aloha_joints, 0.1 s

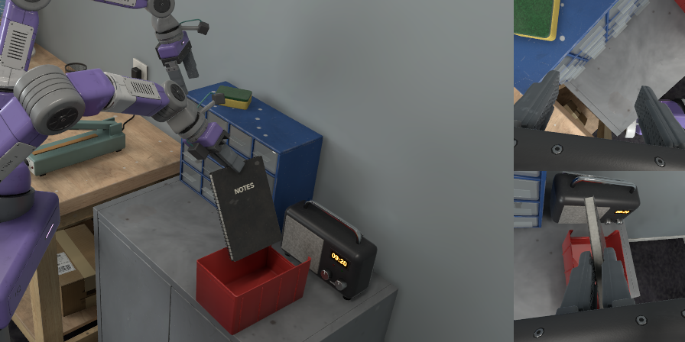R joints -33 47 12 85 103 -44 35, 568 154 1234, 71 11 -69, 59 -63 50, 13. L joints 34 2 6 93 -11 56 142, 417 445 1293, 36 4 -93, -17 -98 -11, 84. Torso joints 368. Camera 596 -1124 2013, 2 85 -53, 99 4 10
[0.588, 0.034, 0.113, 1.624, -0.192, 0.983, 2.476, 0.89, -0.581, 0.813, 0.214, 1.484, 1.804, -0.761, 0.611, 0.13, 0.368]

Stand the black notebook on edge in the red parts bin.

[0.588, 0.034, 0.113, 1.625, -0.192, 0.983, 2.476, 0.89, -0.575, 0.814, 0.213, 1.491, 1.799, -0.748, 0.622, 0.00, 0.368]
